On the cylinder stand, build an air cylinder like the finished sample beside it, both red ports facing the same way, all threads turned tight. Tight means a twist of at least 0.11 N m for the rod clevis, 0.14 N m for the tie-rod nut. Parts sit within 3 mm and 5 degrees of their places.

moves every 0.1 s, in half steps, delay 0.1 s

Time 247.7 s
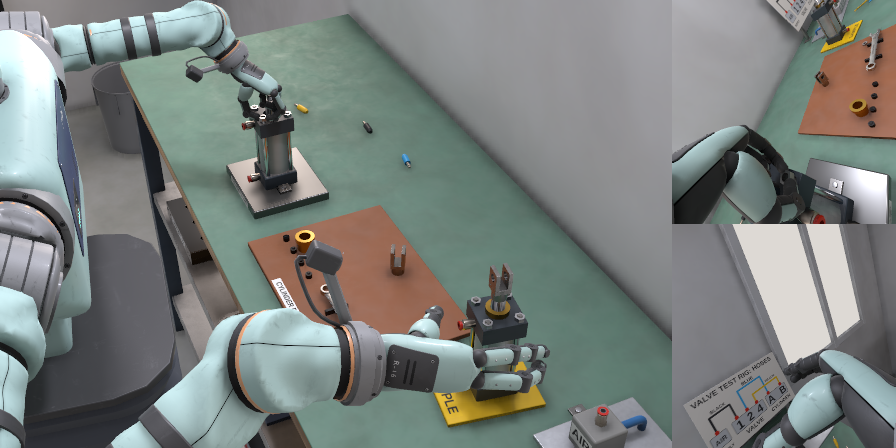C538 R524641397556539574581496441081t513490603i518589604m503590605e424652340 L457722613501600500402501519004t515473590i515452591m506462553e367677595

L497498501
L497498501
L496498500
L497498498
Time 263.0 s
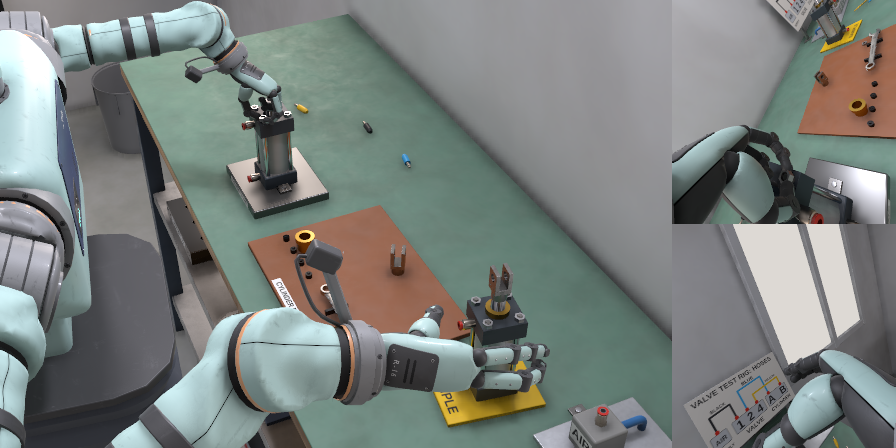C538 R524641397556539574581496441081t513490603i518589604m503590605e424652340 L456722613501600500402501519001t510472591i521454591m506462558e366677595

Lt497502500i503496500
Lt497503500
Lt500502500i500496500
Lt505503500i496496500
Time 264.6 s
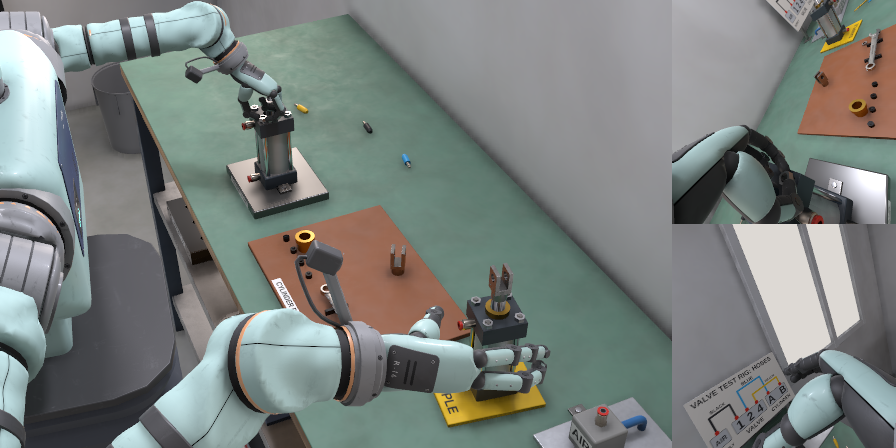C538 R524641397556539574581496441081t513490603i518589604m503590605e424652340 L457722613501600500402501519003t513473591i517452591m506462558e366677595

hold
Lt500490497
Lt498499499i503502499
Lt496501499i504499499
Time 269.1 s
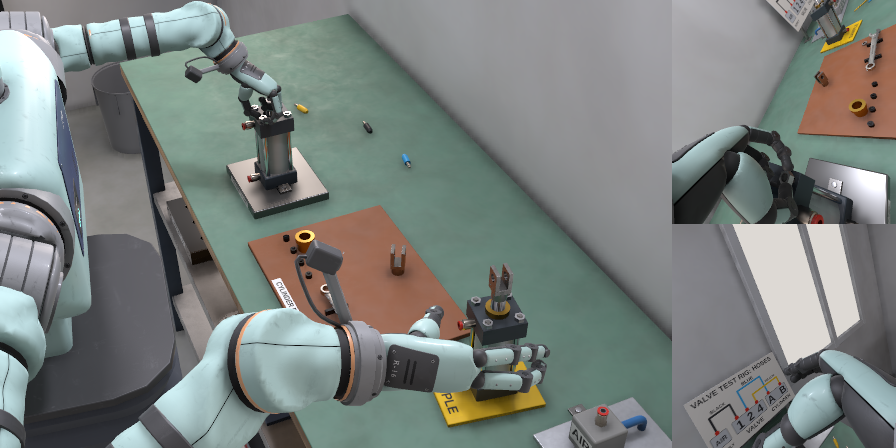C538 R524641397556539574581496441081t513490603i518589604m503590605e424652340 L457722613501600500402501519002t509472591i521454591m506462558e366677595

Lt504502500i496496500
Lt508503500i493496500
Lt508502500i492497500
Lt506500500i495501500
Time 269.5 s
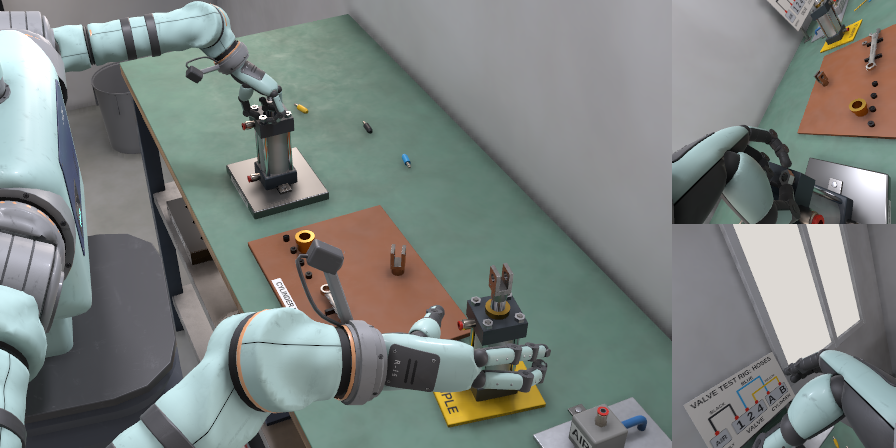C538 R524641397556539574581496441081t513490603i518589604m503590605e424652340 L457723613500600500402501519007t511475590i520449591m506462558e366677595

Lt502495499i498506499
Lt501491498i501510498
Lt499491498i502510497
hold
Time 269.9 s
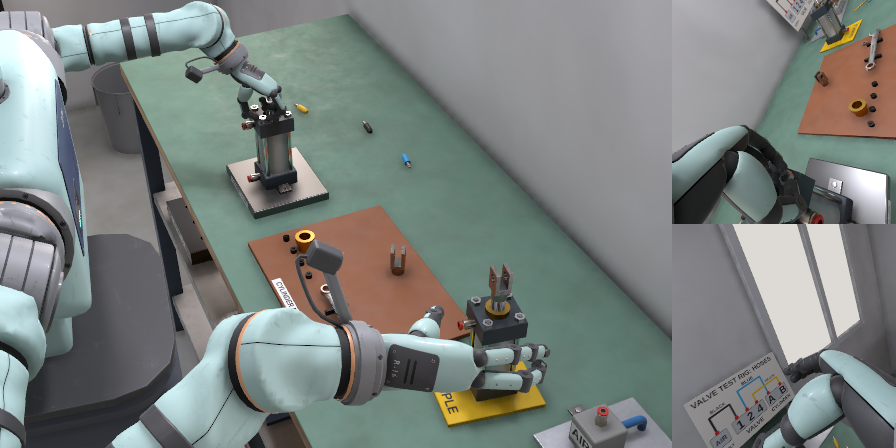C538 R524641397556539574581496441081t513490603i518589604m503590605e424652340 L457722613500600500402501519006t516474590i515450590m506462558e366677595

Lt498492497
hold
Lt498491496i501508495
Lt498491496i501509495
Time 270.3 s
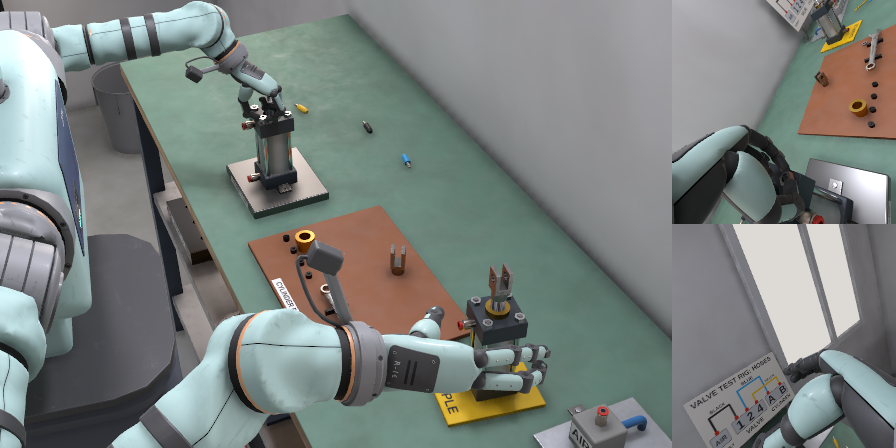C538 R524641397556539574581496441081t513490603i518589604m503590605e424652340 L457722613501600500402501519004t514473591i517451592m506462558e366677595

hold
Lt499490497
Li500509496
Lt497498499i503502499
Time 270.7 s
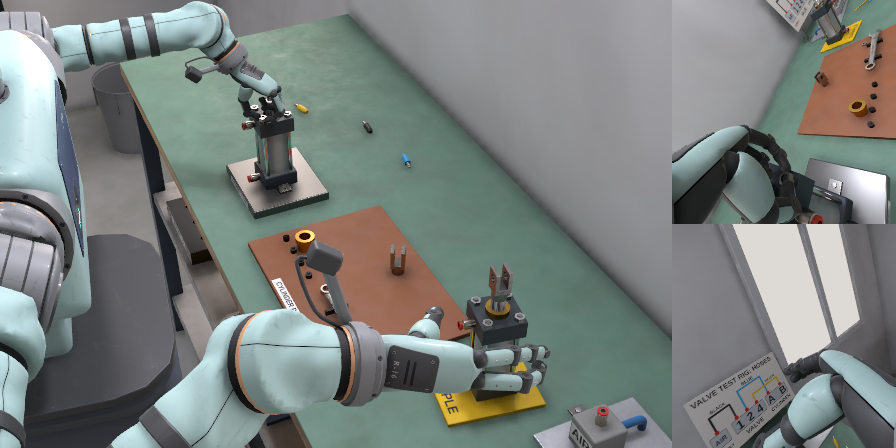C538 R524641397556539574581496441081t513490603i518589604m503590605e424652340 L457722613501600500402501519003t511473591i518452591m506462558e366677595

Lt497501499i504500499
Lt497502499i504497499
Li502497500
Lt502502500i498496500
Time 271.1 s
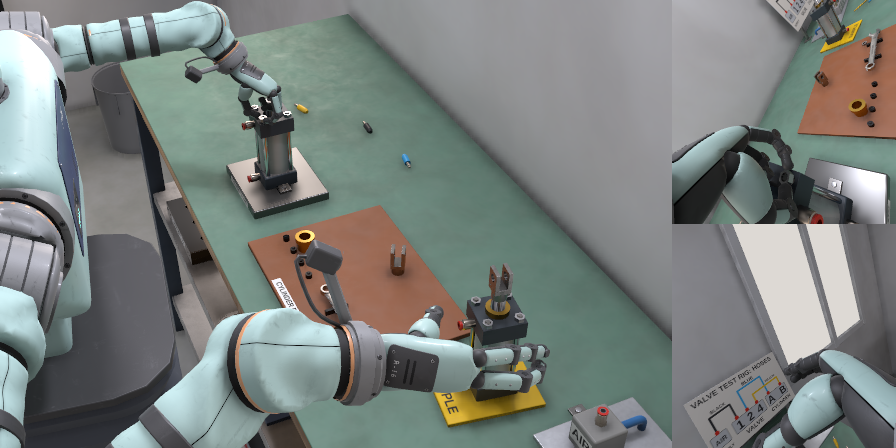C538 R524641397556539574581496441081t513490603i518589604m503590605e424652340 L456722613501600500402501519003t508473591i522453591m506462558e366677595

Lt507502500i494496500
Lt509502500i492497500
Li494500500
Lt503497499i497504499
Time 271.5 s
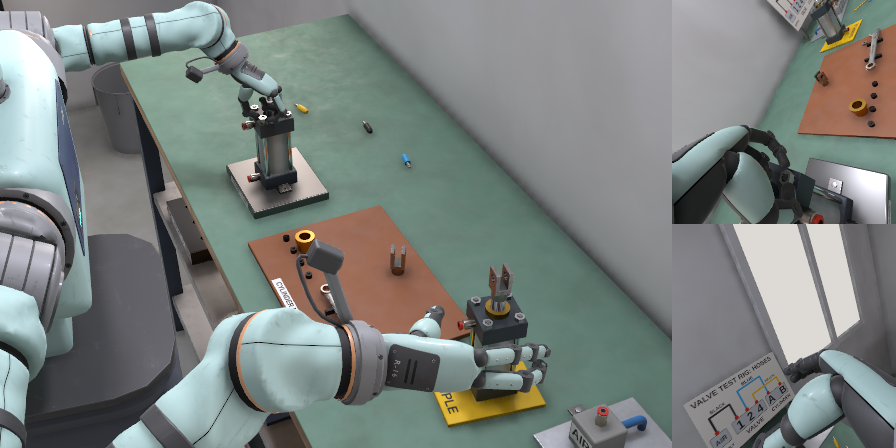C538 R524641397556539574581496441081t513490603i518589604m503590605e424652340 L457723613500600500402501519008t513475590i518447591m506462558e366677595

Lt501493498i500509498
Lt501490497i502510497
Lt499492498i502509497
hold
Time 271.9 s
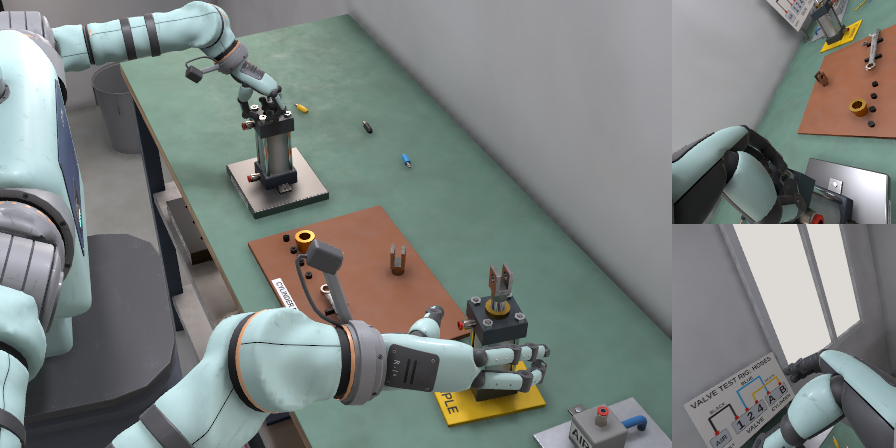C538 R524641397556539574581496441081t513490603i518589604m503590605e424652340 L457722613501600500402501519005t516474590i516451591m506462558e366677595

Lt498492497
hold
Lt499491497i501508496
Lt499491497
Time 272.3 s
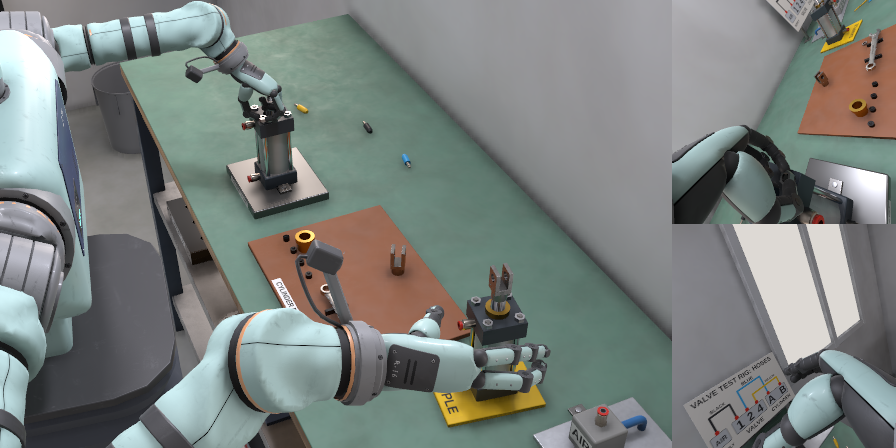C538 R524641397556539574581496441081t513490603i518589604m503590605e424652340 L457722613501600500402501519004t514473591i517452591m506462558e366677595

Lt499490497i501509496
hold
Lt500490496
Lt501494498i497505497
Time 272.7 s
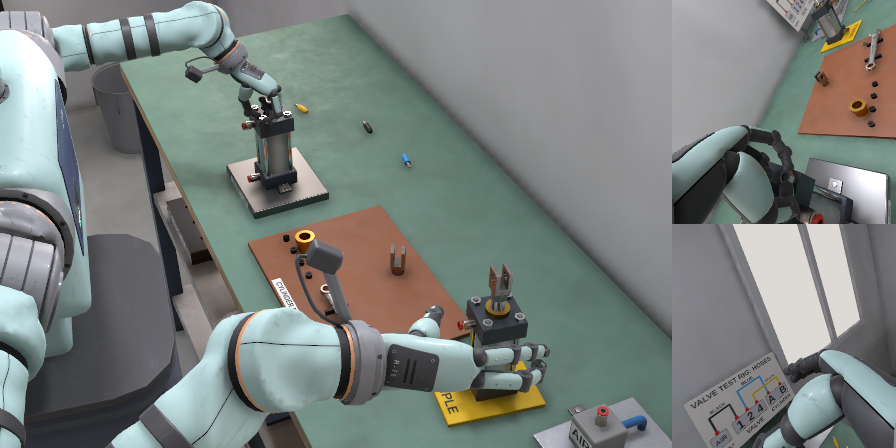C538 R524641397556539574581496441081t513490603i518589604m503590605e424652340 L457722613501600500402501519001t510472591i522454591m506462558e366677595

Lt499499499i499500499
Lt497502500i502496500
Lt498503499
Lt501503500i500495500
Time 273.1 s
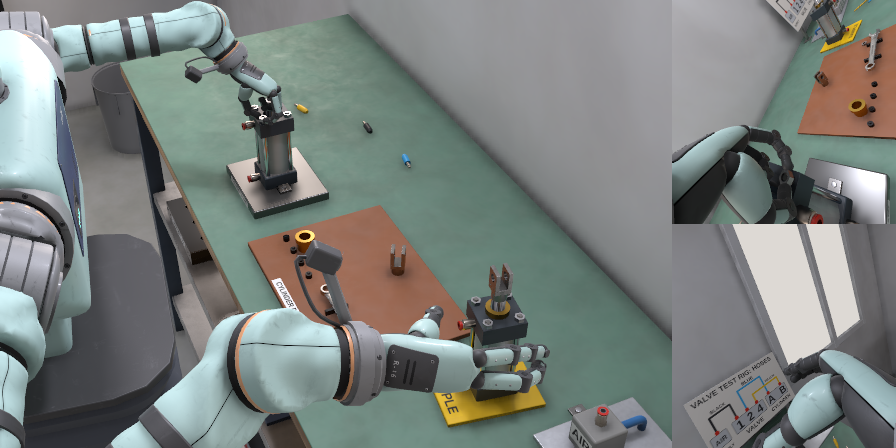C538 R524641397556539574581496441081t513490603i518589604m503590605e424652340 L457722613501600500402501519003t507473591i522453591m506462558e366677595

Lt505503500i496496500
Lt508502500i493497500
Lt499500500i501500500
Lt500499500i500499501m500501501
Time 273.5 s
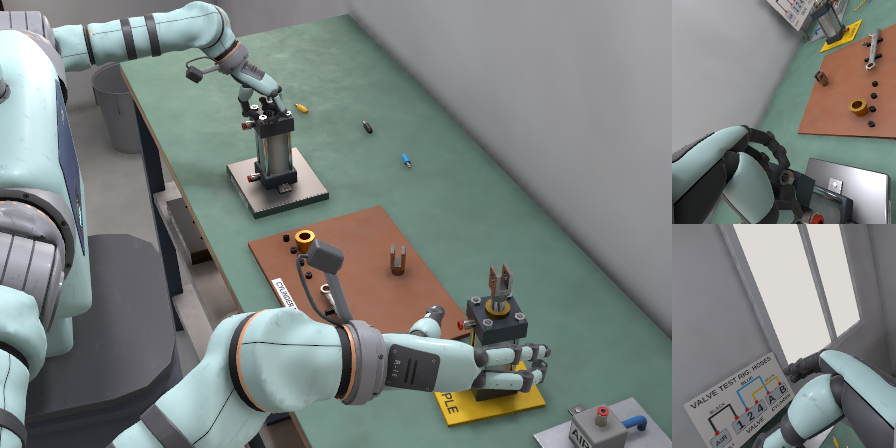C538 R524641397556539574581496441081t513490603i518589604m503590605e424652340 L457723613500600500402501519008t511476591i520448591m506462558e366677595

Lt503500500i497497501m499501503
Lm499501503
Lt504496500i496504500m500501503
Lt501495500
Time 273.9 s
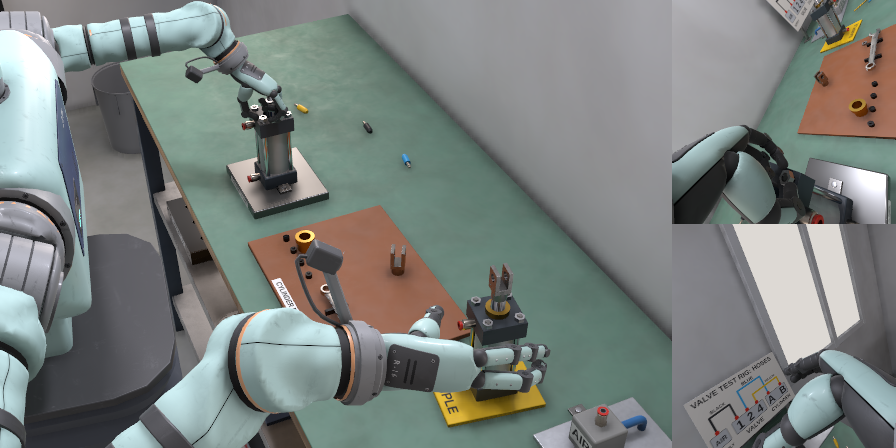C538 R524641397556539574581496441081t513490603i518589604m503590605e424652340 L457722613500600500402501519009t514476591i516446592m505463561e366677595

Lt500497500
Lt500501500i500505500
Lt500499499i500502499
Lt501496497i501504497m500500498
Lt501493496i501505496m500500497
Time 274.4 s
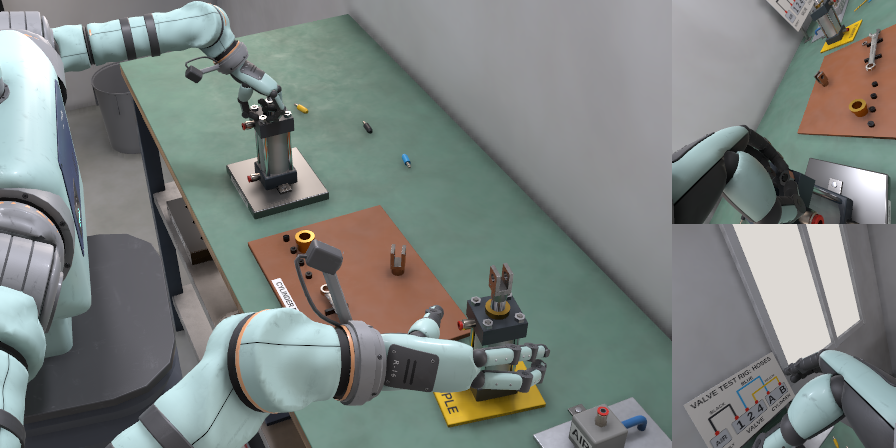C538 R524641397556539574581496441081t513490603i518589604m503590605e424652340 L457722613501600500402501519005t514475591i515451593m506464562e366677595

hold
Lt500493498i501506498m500500497
Lt500494498m500500497
hold
Lm500500497
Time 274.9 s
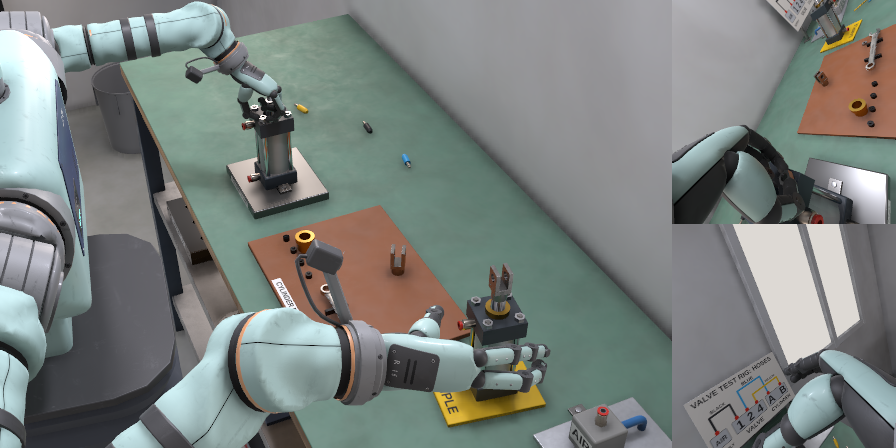C538 R524641397556539574581496441081t513490603i518589604m503590605e424652340 L457723613501600500402501519003t515473590i516451592m506464558e366677595

hold
hold
Li501505497m500500498
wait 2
Lt500496498i500504498m500499499
Lt500498499i500502499
Lm500499501
hold
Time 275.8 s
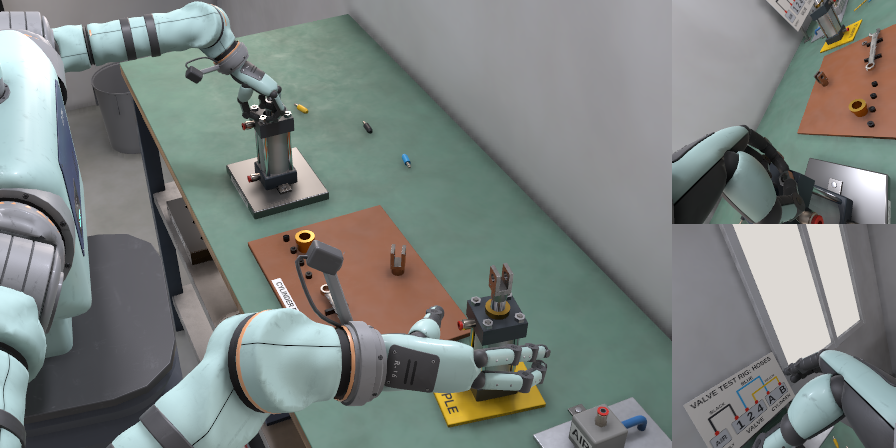C538 R524641397556539574581496441081t513490603i518589604m503590605e424652340 L457723613501600500402501519004t515474590i516452592m506463553e366677595

Lm500500502
hold
Lt500497499
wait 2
Lt501495498i501505498m500500501
Lt500501500i500497500m500500502
Lt500503500i500495500
Li499495500m500500502
Lt502502500m500500502
